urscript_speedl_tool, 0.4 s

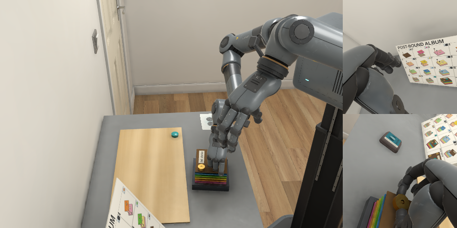R 152 924 952, 2 100 0, -31 0 -95, 7, tips 13 29 107, 25 61 108, 6 45 64, -14 42 57. L 139 491 636, 0 100 0, 79 0 61, 96, tips 17 13 122, 29 -106 123, 6 -107 125, -18 -107 121. Base. Camera 1858, -2 58 82, 100 3 0

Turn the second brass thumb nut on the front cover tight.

speedl(in_tool([-0.002, -0.001, 0.000, -0.01, 0.01, 0.12]), a=5) # right
rq_move(255) # right
set_thumb([0.000, 0.000, 0.000]) # right
set_index([0.000, 0.000, 0.000]) # right
set_middle([0.000, 0.000, 0.000]) # right
set_ring([0.000, 0.000, 0.000]) # right
speedl(in_tool([0.000, 0.000, 0.000, 0.00, 0.00, 0.00]), a=5) # left
rq_move(0) # left
set_thumb([0.000, 0.000, 0.000]) # left
set_index([0.000, 0.000, 0.000]) # left
set_middle([0.000, 0.000, 0.000]) # left
set_ring([0.000, 0.000, 0.000]) # left
set_base([0.000, 0.000, 0.000])
